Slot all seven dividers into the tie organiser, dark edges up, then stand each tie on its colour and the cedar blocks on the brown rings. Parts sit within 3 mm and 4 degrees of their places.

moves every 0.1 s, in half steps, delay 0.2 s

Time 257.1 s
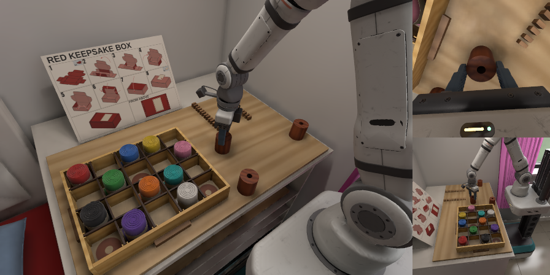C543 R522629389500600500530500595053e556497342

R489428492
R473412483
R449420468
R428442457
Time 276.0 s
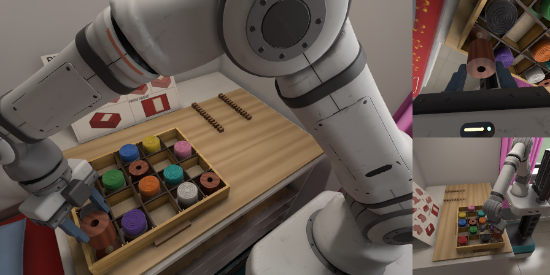C543 R451612300528596491530500595053e517512303

R500500500
hold
R500502500
R500514500
R503528499
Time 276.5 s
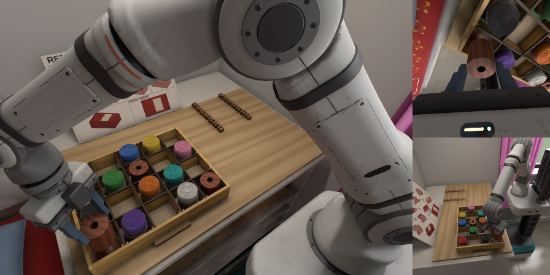C543 R451612300528596491530500595053e516512303

R503544499
R500552500
R500546500
R500536500
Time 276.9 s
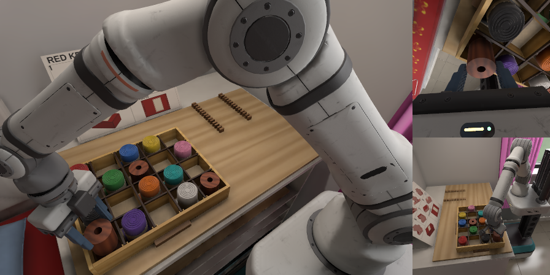C543 R451621300528596491530500595053e513515303

R500524500
R500518500
hold
hold
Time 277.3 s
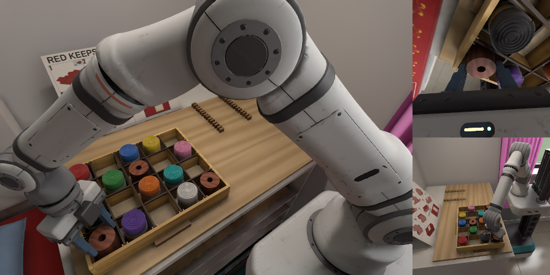C543 R451627300528596491530500595053e511518303

R500502500500500500519
R500500500
R500496500
R500492500
R500478500501500503500
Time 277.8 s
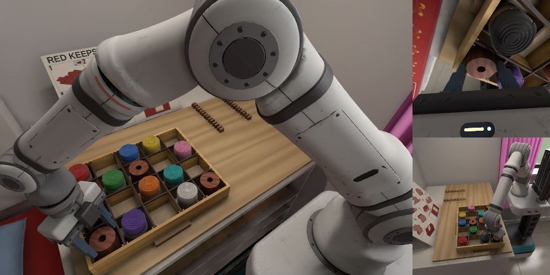C543 R451627300528596491530500595066e511518304

R502460501
R504436500502500508500
R511416501504500514500
R524408502507500517500
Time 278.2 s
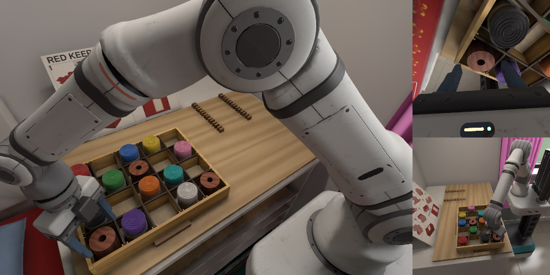C543 R451619300525597492530500595072e515513303

R538414502506500519538
R556428501506500519500
R570444501506500519500
R572464502507500517500
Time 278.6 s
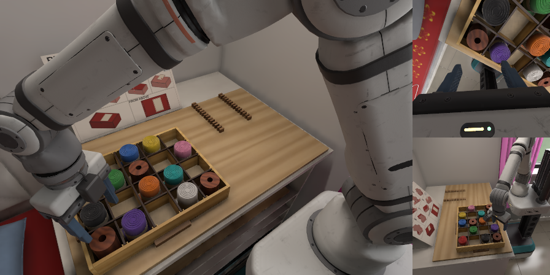C543 R459601301511599496530500595080e534498302

R563480502505500512500
R544492503503500506500
R527498501503500504500
R513500500501500503500
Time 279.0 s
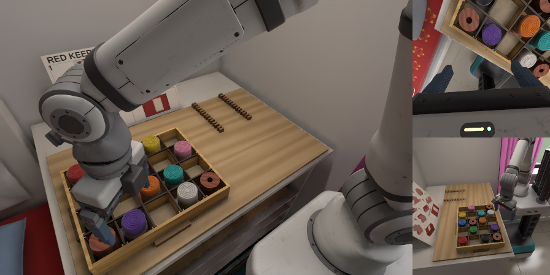C543 R472595301501600500530500595110e552490301

hold
hold
hold
hold
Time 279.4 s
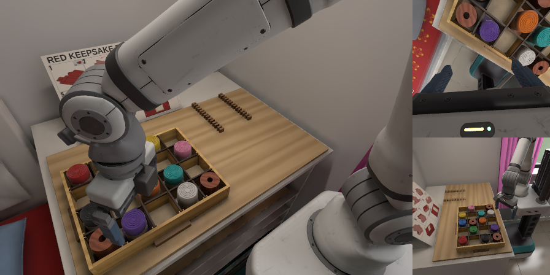C543 R474595301500600500530500595110e554489301

hold
hold
hold
hold
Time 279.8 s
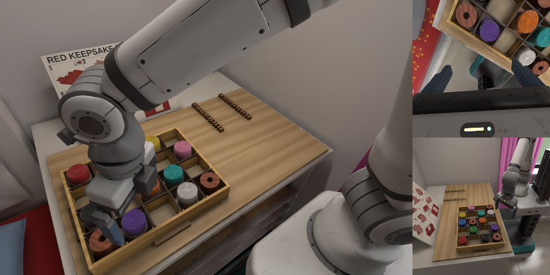C543 R474595301500600500530500595110e554489301

hold
hold
hold
